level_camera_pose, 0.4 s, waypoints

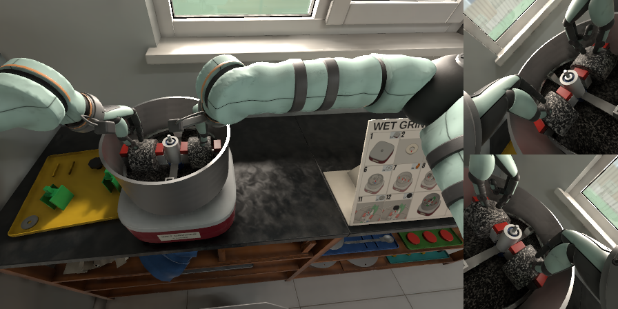R -66 322 332, -12 99 -3, -32 -1 95, 4, tips 13 27 105, 13 50 105, 5 37 63. L -209 322 321, 13 99 -2, -16 0 -99, 4, tips 13 -27 105, 13 -51 106, 6 -36 63. Base. Camera 563, 1 75 66, 100 -1 0
R484581333488599497468499595004t500500500i500500500m500500500 L448581330513599498484500401004t500500500i500500500m500500500 B500500500

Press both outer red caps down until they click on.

R484584333489599496467500595004t500499500i500501500 L448584330513599497484499401004m500500499
